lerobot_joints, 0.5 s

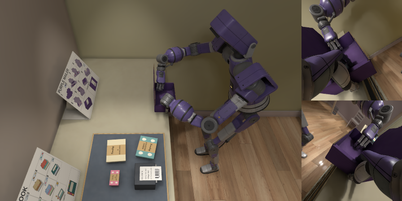R joints 50 49 -33 93 84 -71 -67, 470 -228 860, 12 -4 -99, 11 99 -2, 13, tips 16 41 123, 21 69 124, 4 69 124, -13 68 121. L joints 65 19 -52 84 71 -74 -49, 464 -26 856, 0 0 -100, 7 100 0, 57, tips 15 -11 124, 21 -86 125, 4 -80 124, -12 -77 122. Torso joints 467. Base. Camera 717 965 2048, -10 -67 -74, -99 13 1
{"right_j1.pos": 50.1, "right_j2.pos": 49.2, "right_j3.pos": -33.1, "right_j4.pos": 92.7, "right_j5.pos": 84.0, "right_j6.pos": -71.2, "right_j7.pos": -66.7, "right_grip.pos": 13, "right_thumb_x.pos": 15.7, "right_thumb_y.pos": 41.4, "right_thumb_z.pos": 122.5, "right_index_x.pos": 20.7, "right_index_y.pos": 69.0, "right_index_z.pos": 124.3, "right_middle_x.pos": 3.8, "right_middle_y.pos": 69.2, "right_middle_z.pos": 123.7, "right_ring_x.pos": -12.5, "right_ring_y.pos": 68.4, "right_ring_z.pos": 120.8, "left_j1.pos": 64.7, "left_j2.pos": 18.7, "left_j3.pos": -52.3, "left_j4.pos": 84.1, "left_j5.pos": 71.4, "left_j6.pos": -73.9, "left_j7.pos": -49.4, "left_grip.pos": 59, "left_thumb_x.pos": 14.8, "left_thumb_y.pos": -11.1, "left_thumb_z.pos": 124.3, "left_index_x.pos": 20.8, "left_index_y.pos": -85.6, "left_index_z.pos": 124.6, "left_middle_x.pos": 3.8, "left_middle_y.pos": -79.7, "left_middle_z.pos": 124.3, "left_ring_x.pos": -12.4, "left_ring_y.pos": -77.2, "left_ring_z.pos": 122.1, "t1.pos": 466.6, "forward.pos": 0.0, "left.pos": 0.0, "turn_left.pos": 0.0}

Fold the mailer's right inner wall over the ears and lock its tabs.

{"right_j1.pos": 45.1, "right_j2.pos": 48.6, "right_j3.pos": -26.3, "right_j4.pos": 85.8, "right_j5.pos": 97.8, "right_j6.pos": -69.8, "right_j7.pos": -81.5, "right_grip.pos": 0, "right_thumb_x.pos": 16.8, "right_thumb_y.pos": 58.9, "right_thumb_z.pos": 115.2, "right_index_x.pos": 20.6, "right_index_y.pos": 54.7, "right_index_z.pos": 120.2, "right_middle_x.pos": 4.8, "right_middle_y.pos": 62.1, "right_middle_z.pos": 121.7, "right_ring_x.pos": -12.5, "right_ring_y.pos": 63.5, "right_ring_z.pos": 119.9, "left_j1.pos": 64.7, "left_j2.pos": 18.2, "left_j3.pos": -54.0, "left_j4.pos": 82.6, "left_j5.pos": 69.0, "left_j6.pos": -74.1, "left_j7.pos": -49.1, "left_grip.pos": 57, "left_thumb_x.pos": 15.0, "left_thumb_y.pos": -11.1, "left_thumb_z.pos": 124.3, "left_index_x.pos": 20.8, "left_index_y.pos": -83.2, "left_index_z.pos": 125.1, "left_middle_x.pos": 3.9, "left_middle_y.pos": -80.4, "left_middle_z.pos": 125.3, "left_ring_x.pos": -12.5, "left_ring_y.pos": -77.0, "left_ring_z.pos": 122.1, "t1.pos": 465.8, "forward.pos": 0.0, "left.pos": -0.1, "turn_left.pos": 0.0}
